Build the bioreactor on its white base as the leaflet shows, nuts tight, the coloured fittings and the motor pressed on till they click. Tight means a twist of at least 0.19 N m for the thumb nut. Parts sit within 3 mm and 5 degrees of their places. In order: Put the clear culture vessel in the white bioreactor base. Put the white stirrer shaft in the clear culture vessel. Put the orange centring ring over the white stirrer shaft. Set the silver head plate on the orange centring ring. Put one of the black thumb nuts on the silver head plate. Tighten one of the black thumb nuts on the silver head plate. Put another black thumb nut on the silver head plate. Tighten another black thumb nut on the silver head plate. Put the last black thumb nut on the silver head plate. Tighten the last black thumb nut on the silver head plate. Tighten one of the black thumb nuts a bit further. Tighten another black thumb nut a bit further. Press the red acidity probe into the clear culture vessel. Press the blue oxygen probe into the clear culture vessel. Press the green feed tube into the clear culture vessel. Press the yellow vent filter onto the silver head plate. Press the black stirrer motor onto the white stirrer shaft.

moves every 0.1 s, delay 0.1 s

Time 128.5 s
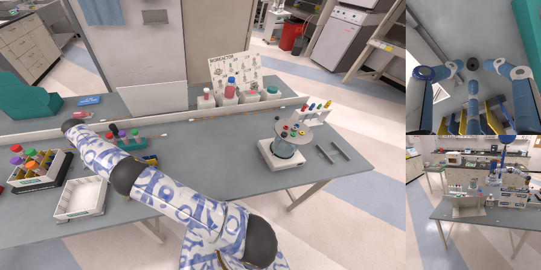C548 R384659350490599503574505567035t500474647i522513646m478513646e456591300 E488548

R500505500
R500510500
R500512500
R500511499
R500511499
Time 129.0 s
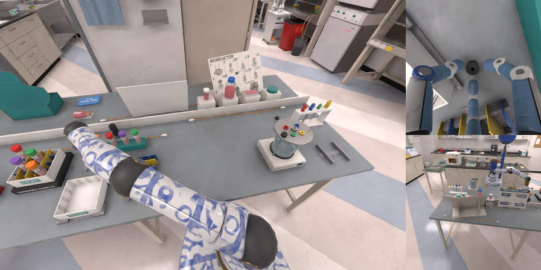C548 R384664350490599503574505567035t500474647i522513646m478513646e456593300 E488548

R500509500
R501505500
hold
R500500500
hold
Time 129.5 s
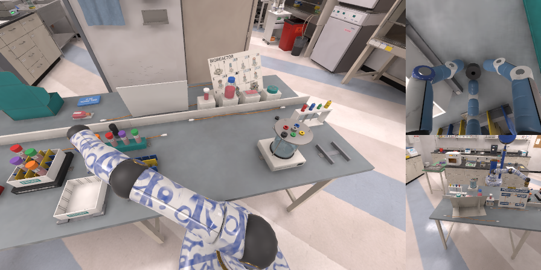C548 R384667350490599503574505567035t500474647i522513646m478513646e455594300 E488548

hold
Rt500503500i498499500m502499500
Rt500508500i493496500m507496500
Rt500512500i490494500m510494500
Rt500503500i497498500m502499500
Rt500505498i494496497m506496497
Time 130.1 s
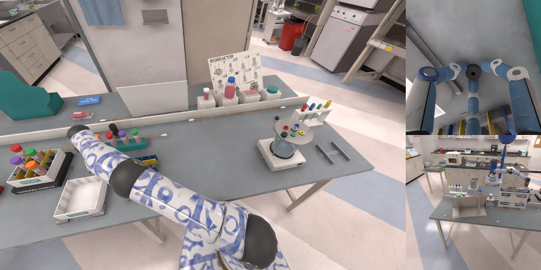C548 R384667350490599503574505567021t500482647i517510647m484509647e455594300 E488548

Rt500509495i488493493m512493493
Rt500513494i484491491m516490491
Rt500512494i486492492
Rm515491492
hold
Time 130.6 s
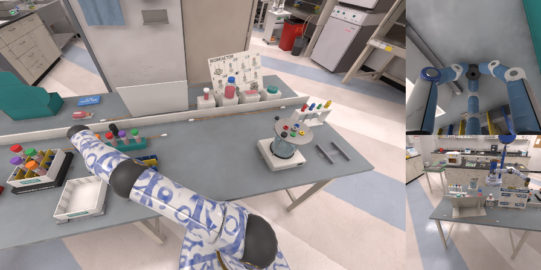C548 R384667350490599503574505567019t500483646i515509646m485509646e455594300 E488548

hold
R500488500
R500476500
R501469500
R501468500
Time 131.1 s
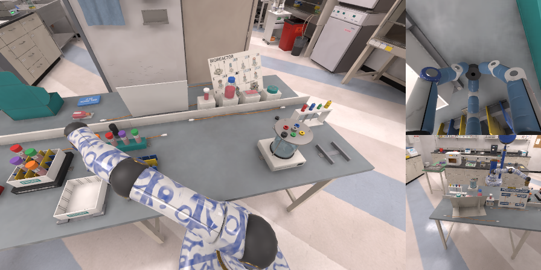C548 R384659350490599503574505567018t500483646i515509646m485509646e456591300 E488548

R501463501500496500500
R502460501500490500500
R503461500501476502500
R504465501502462503500
R509470502502455502500
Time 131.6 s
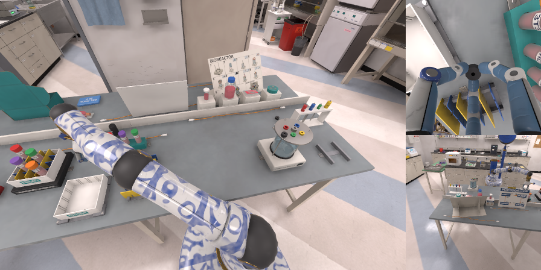C548 R385640350487599502554505584018t500483646i515509646m485509646e460584303 E488548

R515474504501454500500
R520480505501454499500
R523484507501454499500
R527486507500454498500e507495509
R530487507499454497500t500512494i487491493m514490492
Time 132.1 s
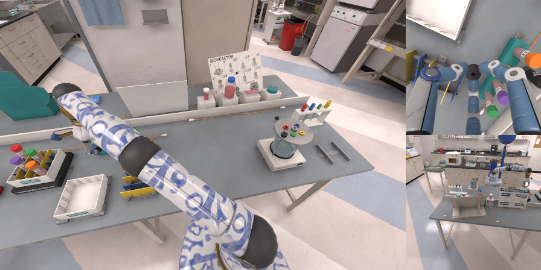C548 R395628353489599494471502596018t500483646i515509646m485509646e466578308 E488548

R531488508499454498500
R532488508500454499500
R532488508501454499500
R531488507501454500500
R531488507501454500500
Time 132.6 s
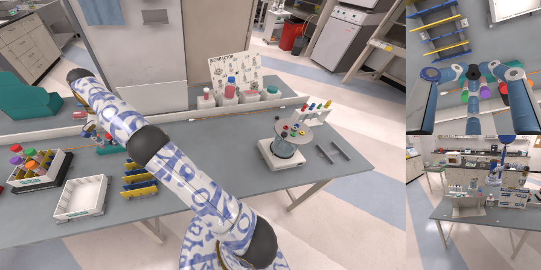C548 R412621357499599490408503540018t500483646i515509646m485509646e473568308 E488548

R532488507501454499500
R532488508501454499500
R531487508501454500500e515480494
R531487507501454500500
R531487507501454499500
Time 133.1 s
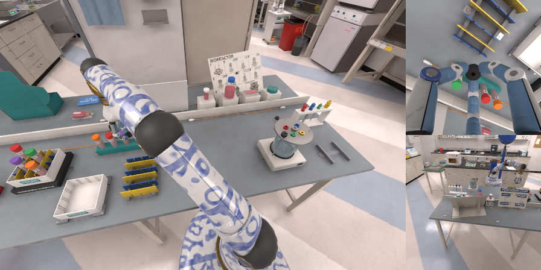C548 R429615361505600494410502456019t500483646i515509646m485509646e482556305 E488548

R532488507501454499500
R531488508502454500500
R531487507502454500500
R531487507501455500500
R527489506501462500500
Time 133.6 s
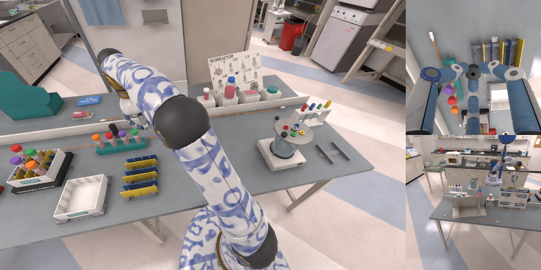C548 R446608365507600503475505403018t500483646i515509646m485509646e496545302 E488548

R521492505501470500500
R511495502501483500500
hold
hold
hold
